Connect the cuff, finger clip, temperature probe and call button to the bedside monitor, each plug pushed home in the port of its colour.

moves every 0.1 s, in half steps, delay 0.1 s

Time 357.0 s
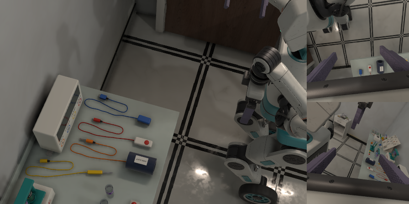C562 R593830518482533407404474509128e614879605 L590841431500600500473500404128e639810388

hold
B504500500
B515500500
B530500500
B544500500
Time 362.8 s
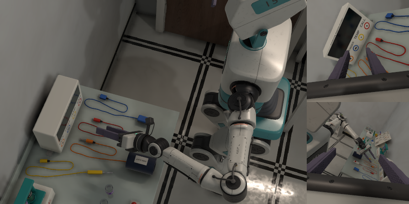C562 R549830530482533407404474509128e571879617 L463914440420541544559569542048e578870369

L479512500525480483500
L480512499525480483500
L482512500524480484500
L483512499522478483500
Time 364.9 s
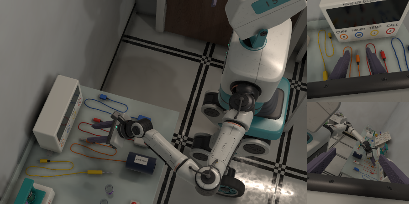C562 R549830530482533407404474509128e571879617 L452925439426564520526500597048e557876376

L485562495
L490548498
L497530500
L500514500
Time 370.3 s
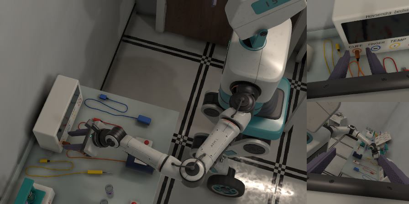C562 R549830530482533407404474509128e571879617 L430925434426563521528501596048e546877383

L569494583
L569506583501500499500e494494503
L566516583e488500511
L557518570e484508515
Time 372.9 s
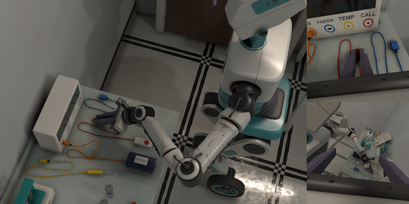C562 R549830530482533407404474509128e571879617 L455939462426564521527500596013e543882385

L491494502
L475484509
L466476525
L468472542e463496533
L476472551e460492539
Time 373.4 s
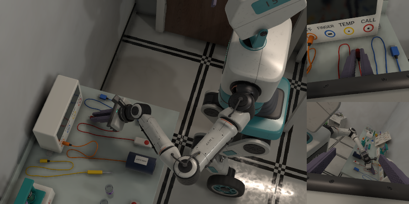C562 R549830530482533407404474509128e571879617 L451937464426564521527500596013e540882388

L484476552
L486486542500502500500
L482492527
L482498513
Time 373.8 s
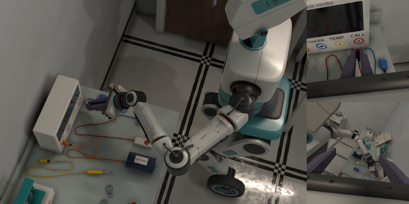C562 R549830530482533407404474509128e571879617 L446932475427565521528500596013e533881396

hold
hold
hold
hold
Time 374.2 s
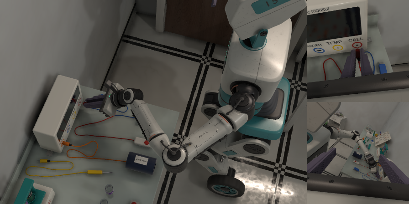C562 R549830530482533407404474509128e571879617 L444932477427564522528500596013e531882398

L496500501
L490498504
L487498504
L487498504
L486498505
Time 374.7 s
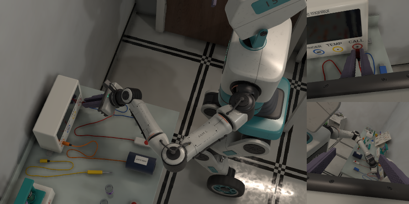C562 R549830530482533407404474509128e571879617 L443931478427564522528500596013e531882399

L481496506
L476496506
L470494508
hold
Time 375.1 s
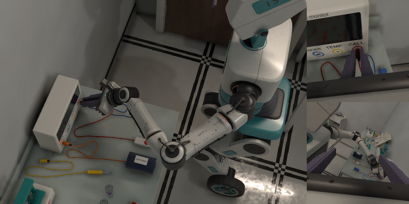C562 R550830530482533407404474509128e571879617 L440931478428566521528500596013e529881401

hold
L489496502
L496496501
L500498500
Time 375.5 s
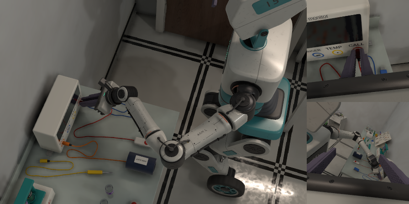C562 R550830530482533407404474509128e571879617 L440931478428566521528500596013e529881401

L501500499
hold
hold
L501500501500500500540
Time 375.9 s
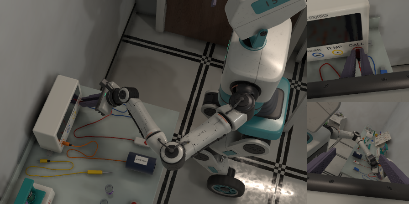C562 R549830530482533407404474509128e571879617 L440931478427565522528500596013e529882400

hold
hold
hold
hold
hold
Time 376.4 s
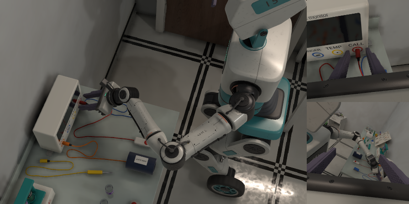C562 R549830530482533407404474509128e571879617 L440931479427565522528500596053e529882400

L504490499
L511470498
L528460507500502500500
L550470525499504501500e505484490
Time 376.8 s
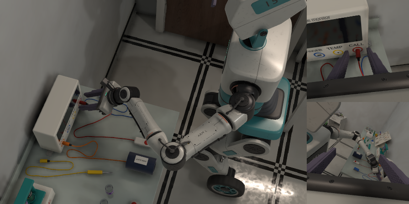C562 R549830530482533407404474509128e571879617 L441929478427565522528500596053e530881399

L563486540500506503500
L565500546501508501500
L557506543501506501500
L542506532501504501500
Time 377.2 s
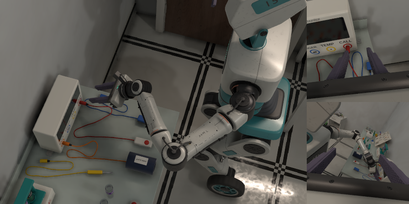C562 R549830530482533407404474509128e571879617 L454925485427563525532500595053e530880399

L524504518
L509502508
hold
hold
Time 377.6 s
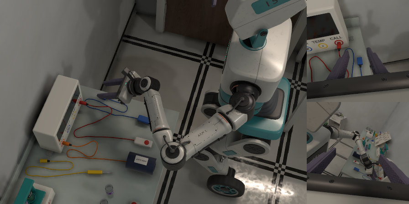C562 R549830530482533407404474509128e571879617 L460925490427563527534500594053e530881400

hold
L500522500500500500476
L500544500
L500554500
L500548500e500512503
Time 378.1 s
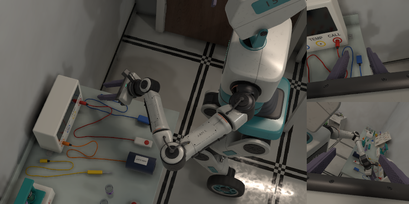C562 R549830530482533407404474509128e571879617 L460930490427563527534500594053e530883400

L501538499e500508503
L500528500
L500516500
hold
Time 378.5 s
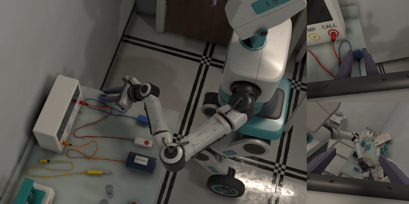C562 R549830530482533407404474509128e571879617 L460938490427563527534500594029e530886401

hold
L500500500499500499471
hold
hold
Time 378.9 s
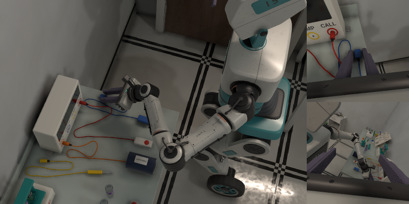C562 R549830530482533407404474509128e571879617 L460939490427563526534500594029e530886401

hold
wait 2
L499496499
L499474499
L500448497
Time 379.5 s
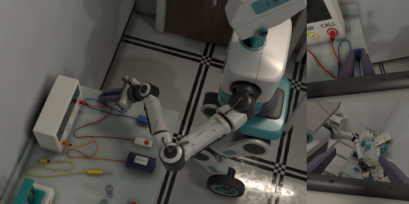C562 R549830530482533407404474509128e571879617 L460939490427563526534500594018e530886401

L496430487500500500500
L490422471
L479442441500498500500
L468470416500496500500
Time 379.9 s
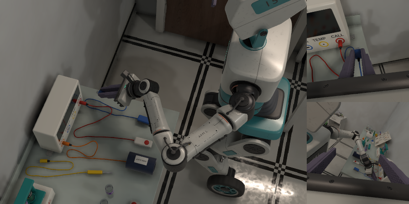C562 R549830530482533407404474509128e571879617 L459925487427563526534500594018e531880398

L461488403500496500500e547486450
L463498399500496500500e549482450
L464500400501496501500
L463502402501496501500
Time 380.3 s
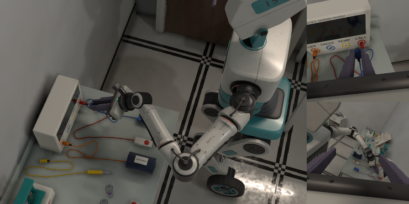C562 R549830530482533407404474509128e571879617 L451921467426563524531500595018e541877387

L461506406499496501500
L460514420499496501500
L461534454500496500500
L463548485
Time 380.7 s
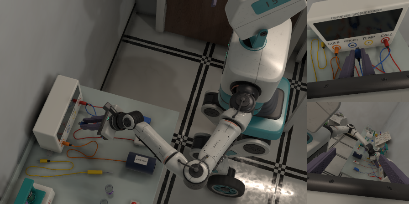C562 R549830530482533407404474509128e571879617 L443923447425563523529500596018e548876381

L466542504
L473524508
L484510506
hold
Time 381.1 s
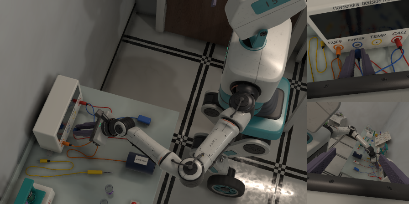C562 R549830530482533407404474509128e571879617 L436930446425563522528500596018e544879385

hold
hold
hold
L496500501
L490500504
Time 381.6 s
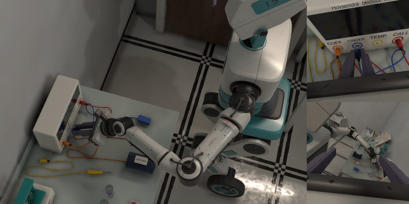C562 R549830530482533407404474509128e571879617 L435931446425563522528500596018e543879385

L488498505
L487498504
L484496503
L478496506
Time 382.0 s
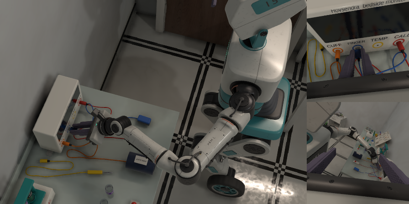C562 R549830530482533407404474509128e571879617 L433931447425563522528500596018e542879386

L473494508
L468494510
L468496507
L478494506
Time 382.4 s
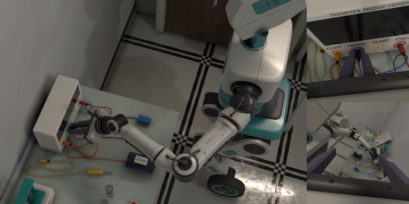C562 R550830530482533407404474509128e571879617 L431931448427565521528500596018e539879389

L487496504
L496496501e507496493
L500498500e507496493
L501500501e504498496
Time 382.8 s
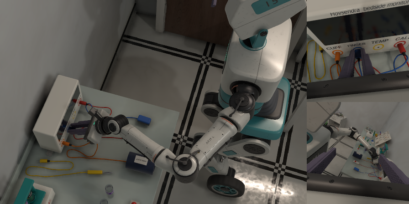C562 R549830530482533407404474509128e571879617 L431931448426564522528500596018e540879388

L501500501
hold
hold
L501500501500500500518
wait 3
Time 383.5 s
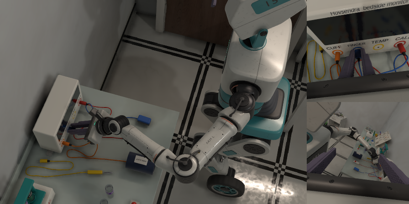C562 R549830530482533407404474509128e571879617 L431931448425563522528500596018e540879388

hold
L500500497
L506490495
L519470491
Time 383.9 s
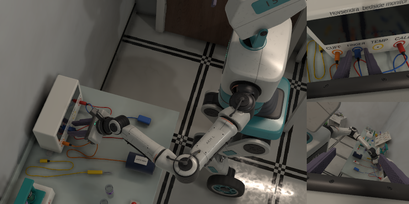C562 R549830530482533407404474509128e571879617 L431931448425563522528500596036e540879388

L521458473
L512462444
L497474422501498501500
L484486407500496503500
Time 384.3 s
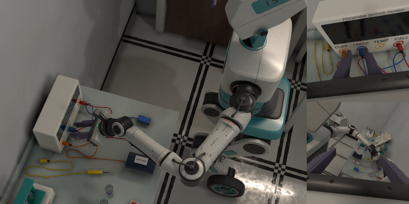C562 R549830530482533407404474509128e571879617 L434924441425563522528500596036e546877383

L477494402500494503500
L470496403501494501500
L452500422501496501500
L428508449500496503500
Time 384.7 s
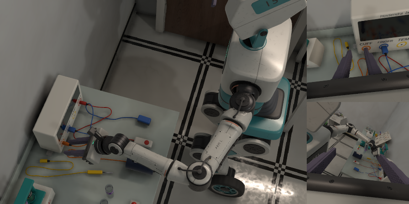C562 R549830530482533407404474509128e571879617 L430922421424561519524500597036e551876380

L413514481499496501500
L411514502499496501500e427506563
L424510514
L443506514
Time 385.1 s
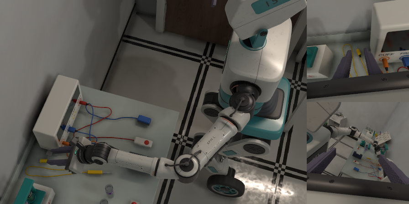C562 R549830530482533407404474509128e571879617 L415924415423561518523499597036e539878389

L465506509500498500500
hold
hold
hold
